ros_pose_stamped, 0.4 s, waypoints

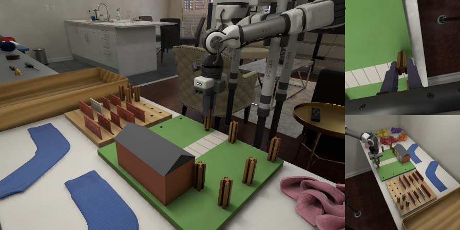R 561 123 97, 0 0 -100, -100 9 0, 17. Base. Camera 1141 483 406, -67 -60 -43, -67 74 0
pose: {position: {x: 0.5614, y: 0.1232, z: 0.0974}, orientation: {x: -0.676, y: 0.737, z: 0.000, w: 0.001}}
gripper: {position: 0.0171}
base: {forward: 0.0000, left: 0.0000, turn_left: 0.000}

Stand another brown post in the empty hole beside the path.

pose: {position: {x: 0.5613, y: 0.1235, z: 0.0877}, orientation: {x: -0.676, y: 0.737, z: 0.000, w: 0.002}}
gripper: {position: 0.0001}
